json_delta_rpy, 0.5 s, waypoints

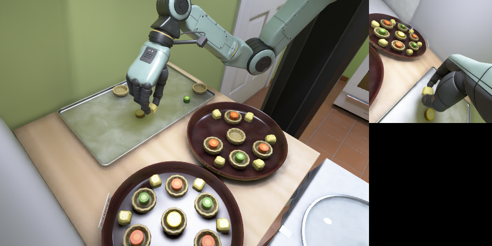R 666 -206 91, 5 0 -100, 97 22 4, 11, tips 20 34 149, 21 75 150, 8 53 81, -13 50 71. Base. Camera 969 167 511, -54 -44 -71, -68 73 7

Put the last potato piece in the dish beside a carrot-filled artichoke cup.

{"arm": {"position": {"x": -57.1, "y": 106.4, "z": -8.3}, "rotation": {"roll": 0.6, "pitch": 0.8, "yaw": 12.6}, "grip": 0.00, "thumb": {"thumb_x": 0.1, "thumb_y": 4.9, "thumb_z": -1.0}, "index": {"index_x": 0.7, "index_y": -4.8, "index_z": -1.2}, "middle": {"middle_x": 0.0, "middle_y": 0.0, "middle_z": -0.1}, "ring": {"ring_x": 0.0, "ring_y": 0.0, "ring_z": -0.1}}}
